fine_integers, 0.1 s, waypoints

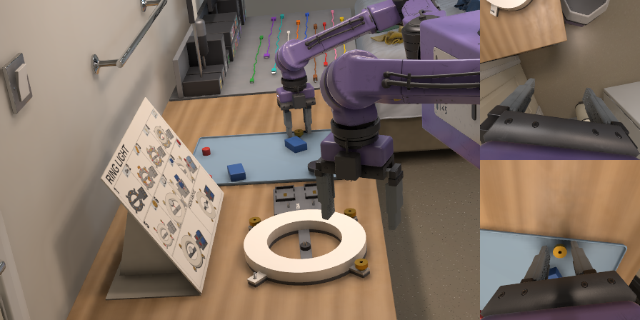R 270 -618 22, 0 0 -100, -100 8 0, 42. L 472 328 281, 0 0 -100, -72 69 0, 94. Base. Camera 855 1316 868, -19 -89 -41, -96 26 -12
27000,-61774,2212,-21291,23028,-14,4220,47201,32790,28104,-12318,28899,-7,9400,0,0,0

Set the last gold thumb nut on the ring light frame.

26967,-61754,2204,-21287,23034,-25,1720,47246,32834,28110,-12169,28954,0,9400,4,1,6
